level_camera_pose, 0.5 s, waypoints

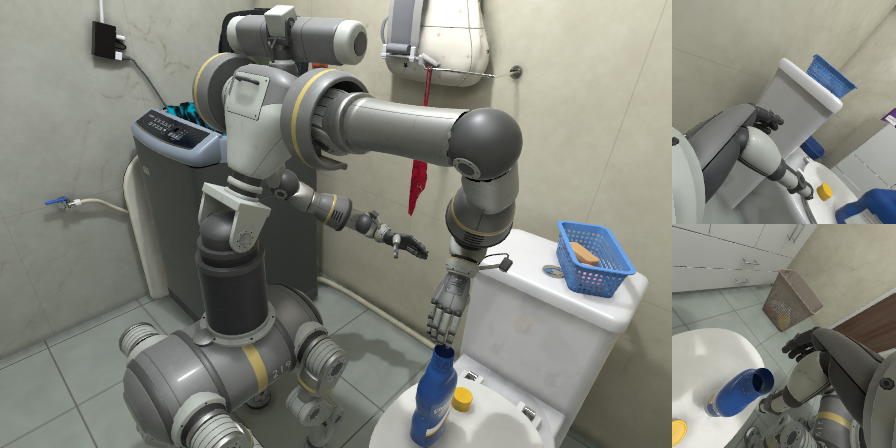R 248 576 609, 1 100 0, -50 1 -87, 69, tips 13 -1 104, 18 80 105, 3 80 105, -10 81 102, -23 80 90. L 246 674 1041, 22 21 -95, -97 0 -23, 81, tips 13 11 103, 18 -89 104, 3 -90 106, -11 -90 102, -24 -88 86. Camera 898, 1 48 88, 100 -2 0
R562644402501600500450501413069t500500500i500500500m500500500r500500500l500500500 L562668510522521405403500477081t500500500i500500500m500500500r500500500l500500500

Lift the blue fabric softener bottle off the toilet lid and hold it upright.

R560658401501600500450501413052t500511500i500491500m500491500r500492500l500492502 L562668510522522405403500478081l500501501
